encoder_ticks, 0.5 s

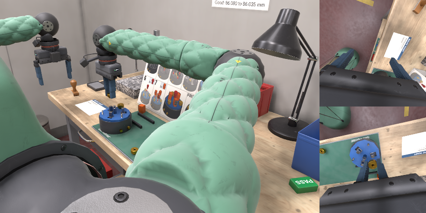R joints 90 -10 -86 80 -91 93 -78, 641 397 135, 0 0 -100, 20 98 0, 23. L joints 76 92 -68 116 93 -96 -77, 564 628 169, 1 0 -100, 98 -19 1, 105. Torso joints 666. Camera 11 -320 508, 72 55 -41, 61 -80 0
3075,1931,1065,2957,1015,3110,1160,23,2914,3100,1269,3366,3108,955,1171,105,666

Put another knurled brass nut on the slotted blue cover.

3077,1929,1061,2987,1019,3106,678,0,2914,3100,1269,3366,3108,955,1171,105,666
